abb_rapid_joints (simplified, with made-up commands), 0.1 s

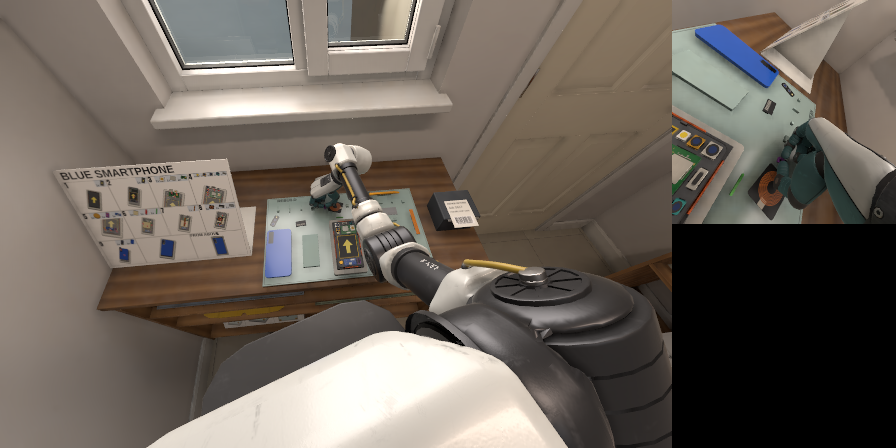R joints 34 7 63 39 -85 -73, 544 -196 17, -1 -3 -100, 34 94 -3, 0, tips 18 35 106, 19 54 107, 7 44 72, -9 40 63, -21 39 58. Torso joints 380. Base. Camera 66 -31 708, 49 -21 -85, -39 -92 1
MoveAbsJ [33.7,6.6,62.9,38.8,-84.7,-72.8], v10, fine, tool0;
g_MoveTo 0.0;
Set_thumb [17.8,35.3,105.9];
Set_index [19.3,54.4,107.4];
Set_middle [6.6,43.7,71.6];
Set_ring [-9.5,40.1,63.4];
Set_little [-21.4,39.2,57.9];
Set_torso [380.0];
Set_base [0.0,0.0,0.0];

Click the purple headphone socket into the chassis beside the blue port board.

MoveAbsJ [33.7,6.5,63.2,38.7,-85.0,-72.6], v20, fine, tool0;
Set_thumb [17.3,38.2,105.4];
Set_index [19.0,51.3,106.6];
Set_middle [6.6,43.7,68.7];
Set_ring [-9.5,40.1,61.7];
Set_little [-20.3,39.2,56.3];
